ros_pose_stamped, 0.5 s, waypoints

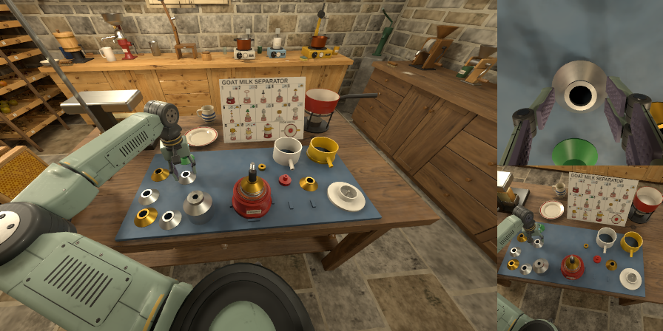R 700 204 50, 0 0 -100, -27 96 0, 56. Base. Head -5 45. Camera 237 -7 529, 70 -6 -71, -9 -100 0
pose: {position: {x: 0.7001, y: 0.2044, z: 0.0503}, orientation: {x: 0.135, y: -0.991, z: -0.001, w: 0.002}}
gripper: {position: 0.0562}
base: {forward: 0.0000, left: 0.0000, turn_left: 0.000}
head: {pan: -0.086, tilt: 0.785}

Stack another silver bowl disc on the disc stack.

pose: {position: {x: 0.7005, y: 0.2041, z: 0.0502}, orientation: {x: 0.138, y: -0.990, z: -0.004, w: -0.002}}
gripper: {position: 0.0149}
base: {forward: -0.0001, left: -0.0003, turn_left: 0.000}
